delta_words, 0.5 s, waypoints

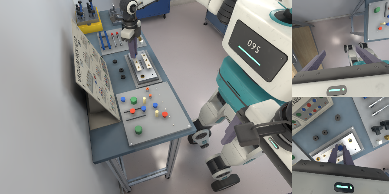R -89 595 777, 0 100 0, 39 0 92, 20. L 203 404 114, 0 100 0, -30 0 95, 128. Base. Camera 653, -3 78 62, 100 4 0

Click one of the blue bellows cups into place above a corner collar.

R down 1 tipaway 0 open 15 L right 0 B500500500
